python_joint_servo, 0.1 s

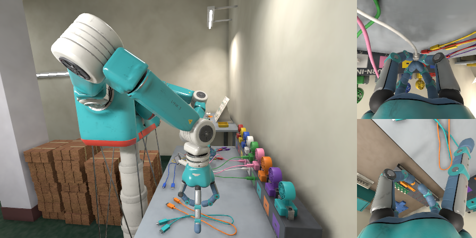R joints 96 75 -124 108 98 -49 38, 409 -383 132, -1 0 -100, 100 9 -1, 13, tips 0 -13 111, 90 0 114, 0 13 111, -92 0 112. L joints 73 23 -106 104 38 -98 102, 424 158 52, 56 43 -71, -83 26 -50, 4, tips 0 12 121, 14 0 122, 0 -6 117, -4 0 116. Torso joints 517. Base. Camera 466 -827 465, -22 96 -19, 97 22 -5
right.servo_j([1.677, 1.307, -2.157, 1.893, 1.709, -0.857, 0.670])
right.gripper.move(0.013)
right.move_thumb(0.000, -0.013, 0.111)
right.move_index(0.090, 0.000, 0.114)
right.move_middle(0.000, 0.013, 0.111)
right.move_ring(-0.092, 0.000, 0.112)
left.servo_j([1.281, 0.401, -1.849, 1.808, 0.671, -1.716, 1.775])
left.gripper.move(0.004)
left.move_thumb(0.000, 0.012, 0.121)
left.move_index(0.014, 0.000, 0.122)
left.move_middle(0.000, -0.006, 0.117)
left.move_ring(-0.004, 0.000, 0.116)
torso.move(0.517)
base.move(0.000, 0.000, 0.000)

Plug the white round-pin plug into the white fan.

right.servo_j([1.675, 1.306, -2.158, 1.893, 1.708, -0.856, 0.670])
right.move_thumb(0.000, -0.013, 0.112)
right.move_index(0.094, 0.000, 0.110)
right.move_middle(0.000, 0.014, 0.111)
right.move_ring(-0.095, 0.000, 0.109)
left.servo_j([1.353, 0.447, -1.864, 1.877, 0.653, -1.665, 1.709])
left.gripper.move(0.000)
left.move_thumb(0.000, -0.010, 0.105)
left.move_index(-0.021, 0.000, 0.092)
left.move_middle(0.000, 0.018, 0.097)
left.move_ring(0.019, 0.000, 0.097)
